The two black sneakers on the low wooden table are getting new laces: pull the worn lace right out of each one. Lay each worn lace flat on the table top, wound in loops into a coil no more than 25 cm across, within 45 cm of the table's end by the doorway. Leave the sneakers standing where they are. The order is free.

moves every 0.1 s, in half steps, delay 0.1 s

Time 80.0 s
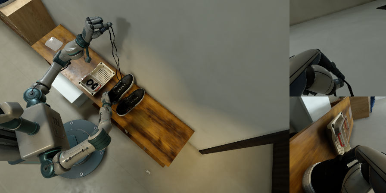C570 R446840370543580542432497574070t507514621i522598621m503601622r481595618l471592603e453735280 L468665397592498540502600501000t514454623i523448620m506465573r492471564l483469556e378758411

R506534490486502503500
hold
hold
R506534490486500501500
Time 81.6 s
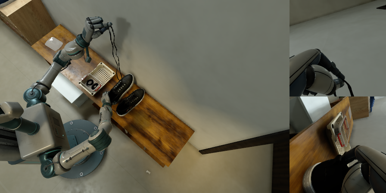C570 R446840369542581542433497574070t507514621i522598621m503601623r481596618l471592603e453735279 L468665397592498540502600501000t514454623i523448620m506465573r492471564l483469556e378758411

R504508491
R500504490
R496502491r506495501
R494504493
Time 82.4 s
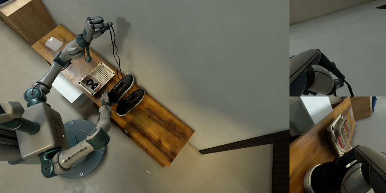C570 R445839368542582538433500574064t512516621i521594622m504597623r485591619l472591603e451731280 L468665398592498540502600501000t514454623i523448620m506465573r492471564l483469556e379758410

Rt503530492i500481502m501484500l500497501
hold
hold
hold
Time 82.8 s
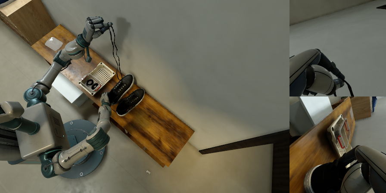C570 R445839368542583538432500574063t511516622i523591622m504596623r485590619l472588604e451730280 L468665398592498540502600501000t514454623i523448620m506465573r492471564l483469556e378758411

Rt504531491i499484501r500497500
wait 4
Rt502519496i500490501m501491500r500498500
R504506499t500503499i500498500m500498500r500499500
Rt500498500i500502500m500502500r500502500l500502499
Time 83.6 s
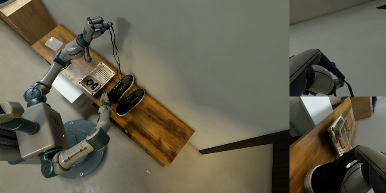C570 R445839367541583538432500574063t511516621i523592622m504597623r485591619l472588605e451731280 L468665398592498540502600501000t514454623i523448620m506465573r492471564l483469556e378758411

R504506499t500496500i500503499m500503500r500504500l500503499
Rt501488501i499507498m500507500r501508500l500507497
Rt502478501i498512496m500507500r502514500l500510496
Rt503481500i498511496m500505500r502513500l500509496
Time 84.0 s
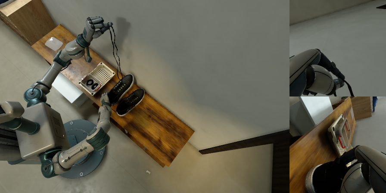C570 R445839367542583538432500574074t511511622i523597621m504602623r484595619l472591603e451731280 L468665398592498540502600501000t514454623i523448620m506465573r492471564l483469556e378758411

Rt503488499i498507497r503507499l500506497
Ri499501499r504504498
Rt501498500i500497501m500498500r502500500
Ri500496502r500499501l500501499
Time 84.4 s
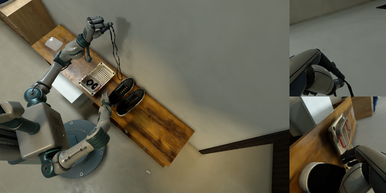C570 R445840367542583537433501574093t514491622i521607617m504607623r488608618l472601599e451731280 L468665398592498540502600501000t514454623i523448620m506465573r492471564l483469556e378758411

Rt501499500
R500498500m500499500
Rl500499501
Rl501498501
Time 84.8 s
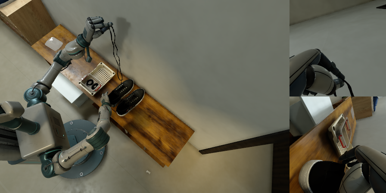C570 R445839367542583537433501574093t515490622i521604619m504605623r488606619l471601598e451730280 L468665398592498540502600501000t514454623i523448620m506465573r492471564l483469556e378758411

R500500500l500499500
R502500502502500500500l500501499
R506502509505500497500
R509504514508500492500
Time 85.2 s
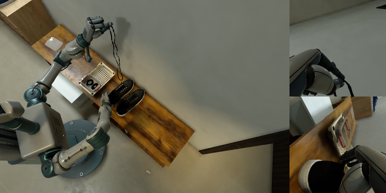C570 R446839368542582538433501574093t515490622i521604619m504605623r488606619l472601598e451730280 L468665398592498540502600501000t514454623i523448620m506465573r492471564l483469556e378758411

R511506520510502490500
R514508524514502489500
R516508523514502489500
R513508522514502489500
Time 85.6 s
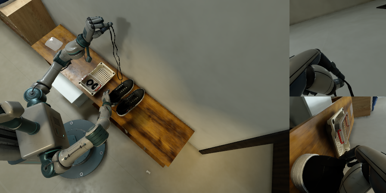C570 R449840372549575544433499575093t515490622i521604619m504605623r488606619l472601598e449732284 L468665398592498540502600501000t514454623i523448620m506465573r492471564l483469556e378758411

R510506518510502490500
R507504513507502494500
hold
hold
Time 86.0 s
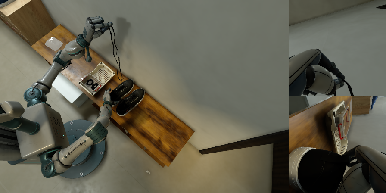C570 R451841376553569548435498576093t515490622i521604619m504605623r488606619l472601598e448735288 L468665398592498540502600501000t514454623i523448620m506465573r492471564l483469556e378758411

hold
hold
hold
hold
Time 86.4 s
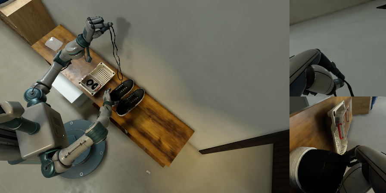C570 R451841376553569548435498576093t515490622i521604619m504605623r488606619l472601598e448735288 L468665398592498540502600501000t514454623i523448620m506465573r492471564l483469556e378758411

hold
hold
hold
hold
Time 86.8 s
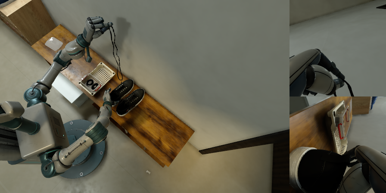C570 R451841376553569548435498576093t515490622i521604619m504605623r488606619l472601598e448735288 L468665398592498540502600501000t514454623i523448620m506465573r492471564l483469556e378758411

hold
R497492497
R492482492
R484468485
R480458482
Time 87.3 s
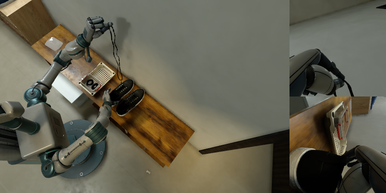C570 R450839375553569548434498576093t515490622i521604619m504605623r488606619l472601598e447733288 L468665398592498540502600501000t514454623i523448620m506465573r492471564l483469556e378758411

R475450479
R474448477
R474448477500500498500
R476448477e479450472
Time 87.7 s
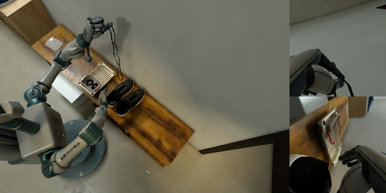C570 R445829371553569548435498576093t515490622i521604619m504605623r488606619l472601598e443722284 L468665398592498540502600501000t514454623i523448620m506465573r492471564l483469556e378758411

R486448474e487456462
R498448472
R512450471
R526454470
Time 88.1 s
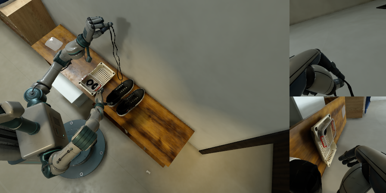C570 R442819366554569548435498576093t515490622i521604619m504605623r488606619l472601598e439711277 L468665398592498540502600501000t514454623i523448620m506465573r492471564l483469556e378758411

R527466475
R521478483
R510490491
hold
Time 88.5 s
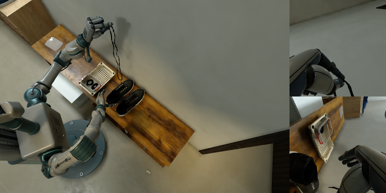C570 R447809359554569548434498576093t515490622i521604619m504605623r488606619l472601598e441707266 L468665398592498540502600501000t514454623i523448620m506465573r492471564l483469556e378758411

hold
hold
hold
hold
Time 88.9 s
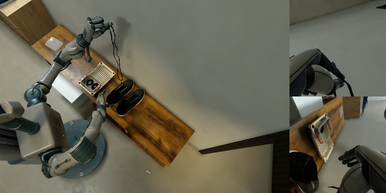C570 R447809359554569548434498576093t515490622i521604619m504605623r488606619l472601598e441707265 L468665398592498540502600501000t514454623i523448620m506465573r492471564l483469556e379758410

hold
hold
hold
hold
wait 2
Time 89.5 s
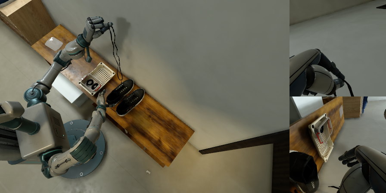C570 R447809359554569548435498576093t515490622i521604619m504605623r488606619l472601598e441707265 L468665398592498540502600501000t514454623i523448620m506465573r492471564l483469556e379758411

Rl500501500
Ri499500500m500493501r500498500
Ri497500500m500471499r499479503l500494503
Ri496499500m501445483r500448493l502470507
Ri496499500m502444467r503437472l507443493
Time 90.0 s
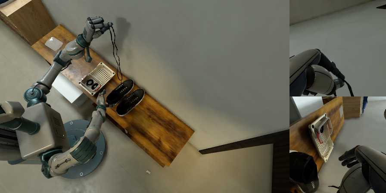C570 R447809359554569548435498576093t515490622i520604619m504594624r488599621l472601599e441707265 L468665398592498540502600501000t514454623i523448620m506465573r492471564l483469556e379758411

Rm501467470r504452459l509444475
Rm501487481r503478470l507465469
Rm501495492r501494484l504488481
Rm500497496l502497494
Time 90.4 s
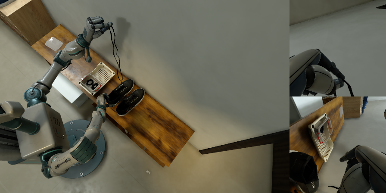C570 R447809359554569548435498576066t515490622i516603619m506540593r491535589l479540587e441707265 L468665398592498540502600501000t514454623i523448620m506465573r492471564l483469556e379758411

Rr500499496l501499498
R500500500500500502500t500508500i500494502r500499497l502499496
R503502497503504503500t500513500i499489503
R510502491506508507500t499512500i499489503
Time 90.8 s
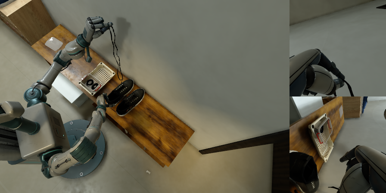C570 R447809359554569548435498576062t515492622i516601619m506536587r491531579l481533573e441708265 L468665398592498540502600501000t514454623i523448620m506465573r492471564l483469556e379758410

R519504483509514514500t500512500i500489502
R524506478513520520500t500511500i500488501
R527508475515522521500t500510500i500490501
R529508475515524521500t500507500i500485501
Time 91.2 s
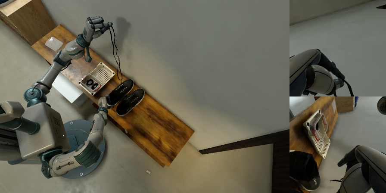C570 R450810357552571548442489580041t515506622i515588622m506536587r491531579l481533571e445711260 L468665398592498540502600501000t514454623i523448620m506465573r492471564l483469556e378758411

R529510473515524521500t500505500i500485500
R529510473515524521500t500504500i500491500
R529508475515524521500t500505500i500495500
R529508475516524523500t500507500
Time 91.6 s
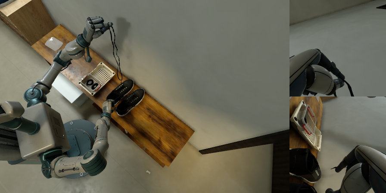C570 R456812351549574547460471587022t515516622i515571623m506536587r491531579l481533571e451717251 L468665398592498540502600501000t514454623i523448620m506465573r492471564l483469556e378758411

R529508473516524523500t500508500
R529508473515524521500t500500499i500498500e516538453
R527508475515522521500t501507498i501491498m500499498r500500498l501499498e515538456
R529508475516524523500t500504500i499500500m500500499r500500499l501500500
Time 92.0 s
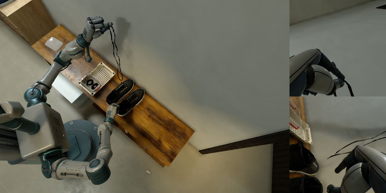C570 R463814344544576547486454588013t515523622i515567623m506536587r491531579l481533571e455725241 L468665398592498540502600501000t514454623i523448620m506465573r492471564l483469556e378759411

R529508475515524521500t500506499i500496499r500500499l501500499
R529508473515524521500t501512497i502489498m500499496r500499496l501500497
R529508473515524521500t502517494i503481495l502499496
R529508473515524521500t501512496i502489497m501498496r500499496l502499496 L502500498
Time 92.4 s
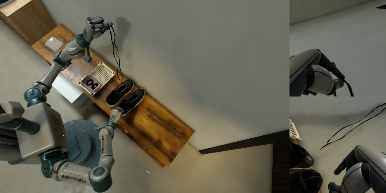C570 R469816339540578549510444582002t516531620i516560622m506536585r491531577l482532569e457732233 L468665398592498540502600501000t514454623i523448620m506465573r492471564l483469556e378758411

R529510473516524523500t499490504i498515503m500501504r500501503l500501502 L507502486500504502500e498490502
R529508473517524521500r500501503l500501502 L516504472501510504500e489478505
R529508473517524521500r500501503l500501502 L526504451500516508500e483460506
R529508475516524523500l500500502 L534506433501524514500e488446501
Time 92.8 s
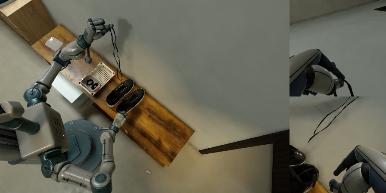C570 R475817333536578551534438571003t516531621i516563622m506535586r491531577l482532568e457738226 L470666394593499537500600501000t514454623i523448620m506465573r492471564l483469556e378756411

R529508475516524523500l500500503 L540508423500528516500e495444495
R529508473515524521500 L541508421498530519500e508454490
R529510473515524521500 L543508418500532518500e521464485
R529510473515524521500 L545508418500532518500e527470482
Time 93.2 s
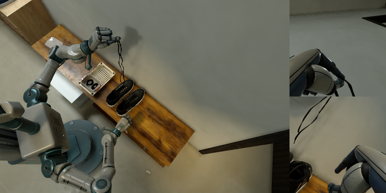C570 R481819327532578555556438555009t515527622i515567623m506536587r491532578l482532570e456743221 L479667378598510518489599502000t514454623i523448620m506465573r492471564l483469556e377745410

R529510473515524521500 L544508416500530518500e534470476
R529508473515524521500 L544508414500530518500
R527508473515524521500 L544508416500532516500
R527508473516524523500 L545508418500532516500
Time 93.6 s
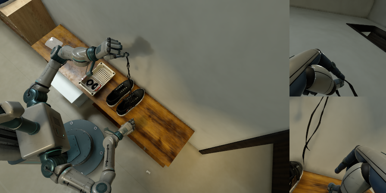C570 R487821321529576558574444536009t515527622i515567623m506536587r492532578l482532570e455746217 L488670359597524496476597506000t514454623i523448620m506465573r492471564l483469556e384739405

R527508473516522523500 L545508418500530518500
R529508473515524521500 L543510418500530516500e538470459
R529510473515524521500 L540522425499524513500e537488465
R529510473516524523500 L537540436498518511500e531502474
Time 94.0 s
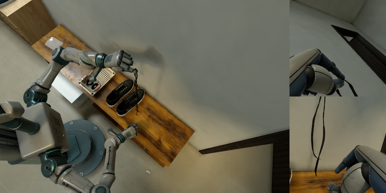C570 R493823315527574562588455515009t515527622i515567623m506536587r492532578l482532570e454748213 L498672340590536474466593512000t514454623i523448620m506465573r492471564l483469556e391731397

R527508473514524524500 L530560450499512506500e526522488
R527508475513524522500 L524574460e524540497
R529508475515524521500 L521582466e523552501
R529510473515524521500 L520582473e519554502
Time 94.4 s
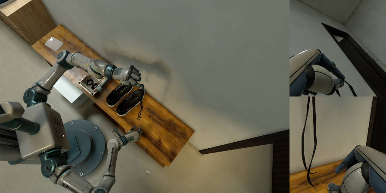C570 R499825310526571565595470494009t515527622i515567623m506536587r492532578l482532570e452749211 L504684328585540466463591515000t514454623i523448620m506465573r492471564l483469556e397735394

R525508474515522521500 L517570486e516550500
R522508479513520520500 L515556503e507542505
R519506483509516514500 L513544522e496530511
R512504491506510509500 L514530536
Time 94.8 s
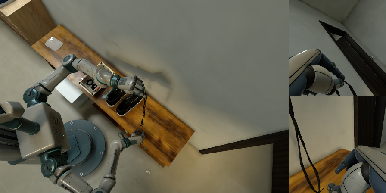C570 R505827304527568569596488475009t515527622i515567623m506536587r492532578l482532570e451750209 L508700325585540466463592515000t514454623i523448620m506465573r492471564l483469556e400746394

R507506503 L514520542
R504512518 L514512542
R503520532 L514508544
R504528544 L512506544
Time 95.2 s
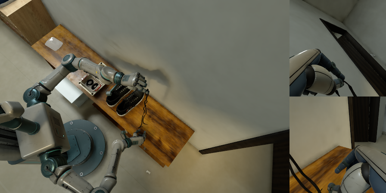C570 R507829305527567569595492470009t515527622i515567623m506536587r492532578l482532570e453751211 L511705333585540466463592515000t514454623i523448620m506465573r492471564l483469556e398748397

R506534552 L512504544
R506532552 L510504537
R503520530 L507502523
hold
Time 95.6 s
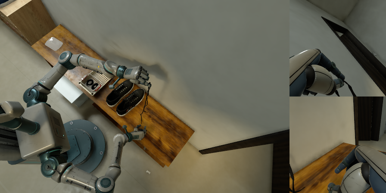C570 R508835315527567569595492470009t515527622i515567623m506536587r492532578l482532570e459753224 L514706342585540466463592515000t514454623i523448620m506465573r492471564l483469556e394744399

R500498500
hold
hold
hold
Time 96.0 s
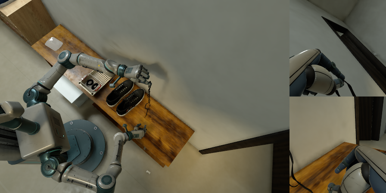C570 R508836316527567569595492470009t515527622i515567623m506536587r492532578l482532570e460754225 L514706343585540466463592515000t514454623i523448620m506465573r492471564l483469556e394743400

hold
hold
R501504504
R503516524 L501500506
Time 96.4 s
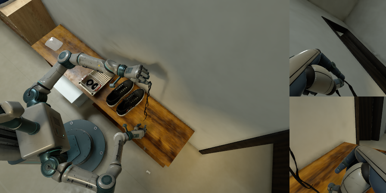C570 R508836316527567569595492470009t515527622i515567623m506536587r492532578l482532570e460754225 L514706343585540466463592515000t514454623i523448620m506465573r492471564l483469556e394743400

R506530546e515524548 L503502512
R508534552e512532555 L503502512
R505530548
R504522534
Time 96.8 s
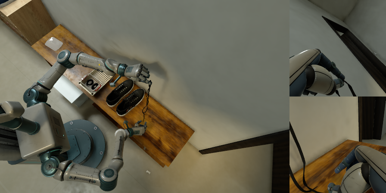C570 R509840323527567569595492471009t515527622i515567623m506536587r492532578l482532570e462758234 L515706345585540466463592515000t514454623i523448620m506465573r492471564l483469556e393743400

R503516522
R502506510
hold
hold
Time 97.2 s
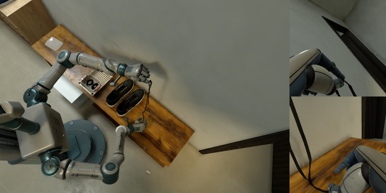C570 R510845330527567569595492471009t515527622i515567623m506536587r492532578l482532570e463761240 L515706345585540466463592515000t514454623i523448620m506465573r492471564l483469556e393742400

R500500500
hold
hold
hold
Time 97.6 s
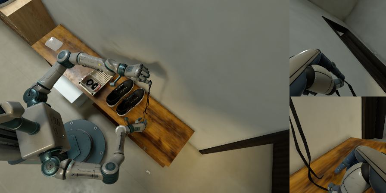C570 R510845330527567569595492470009t515527622i515567623m506536587r492532578l482532570e463761240 L515706345585540466463592515000t514454623i523448620m506465573r492471564l483469556e393742400

hold
hold
hold
hold
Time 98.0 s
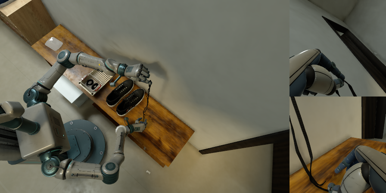C570 R510845330527567569595492470009t515527622i515567623m506536587r492532578l482532570e463761240 L515706345585540466463592515000t514454623i523448620m506465573r492471564l483469556e393742400

hold
hold
hold
hold
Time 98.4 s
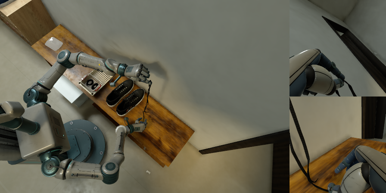C570 R510845330527567569595492470009t515527622i515567623m506536587r492532578l482532570e463761240 L515706345585540466463592515000t514454623i523448620m506465573r492471564l483469556e393742400

hold
hold
hold
hold
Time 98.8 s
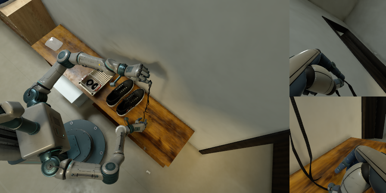C570 R510845330527567569595492470009t515527622i515567623m506536587r492532578l482532570e463761240 L515706345585540466463592515000t514454623i523448620m506465573r492471564l483469556e393742400

hold
hold
hold
hold
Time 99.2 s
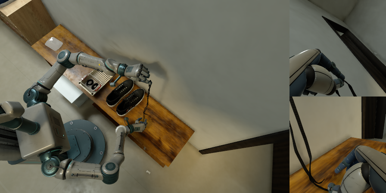C570 R510845330527567569595492470009t515527622i515567623m506536587r492532578l482532570e463761240 L515706345585540466463592515000t514454623i523448620m506465573r492471564l483469556e393742400

hold
hold
hold
hold
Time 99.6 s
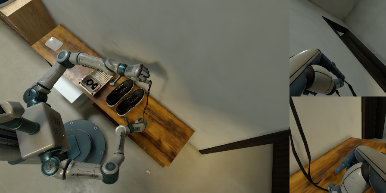C570 R510845330527567569595492470009t515527622i515567623m506536587r492532578l482532570e463761240 L515706345585540466463592515000t514454623i523448620m506465573r492471564l483469556e393742400

hold
hold
hold
hold
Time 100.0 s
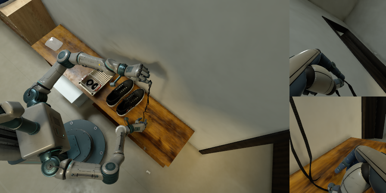C570 R510845330527567569595492470009t515527622i515567623m506536587r492532578l482532570e463761240 L515706345585540466463592515000t514454623i523448620m506465573r492471564l483469556e393742400

hold
hold
hold
hold
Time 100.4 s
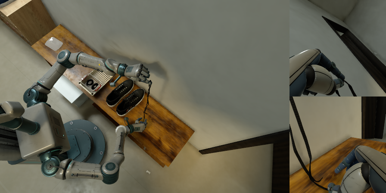C570 R510845330527567569595492470009t515527622i515567623m506536587r492532578l482532570e463761240 L515706345585540466463592515000t514454623i523448620m506465573r492471564l483469556e393742400

hold
hold
hold
hold
